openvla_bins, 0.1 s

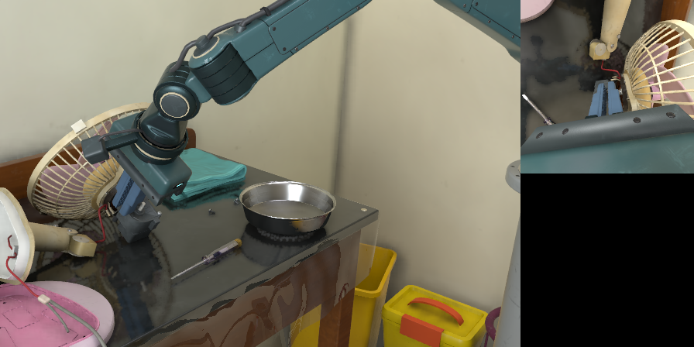R -184 39 880, -43 61 66, -66 -72 23, 6. Camera 426, 4 -94 -35

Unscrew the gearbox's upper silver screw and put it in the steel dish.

128 127 129 112 151 153 16
